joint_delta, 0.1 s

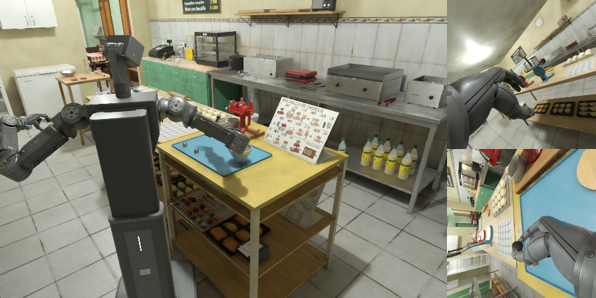R joints -35 56 17 117 76 -14 106, 464 -347 146, 68 73 9, 59 -46 -66, 8, tips 14 24 104, 13 52 105, 6 38 53, -8 36 47, -18 35 43. L joints -37 47 61 111 117 -56 -43, 379 473 255, 56 -35 -75, -73 21 -65, 45, tips 12 -10 105, 20 -68 105, 5 -68 105, -9 -34 56, -18 -32 50. Torso joints 803. Base. Camera -1202 -231 765, 90 -13 -42, -15 -99 -3

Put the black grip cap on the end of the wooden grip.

R465498559436610498503492t501512496i502488496m500500500r500500500l500500500 L499501501501500500501501t500500500i500500500r500500499l500500500 B500500500
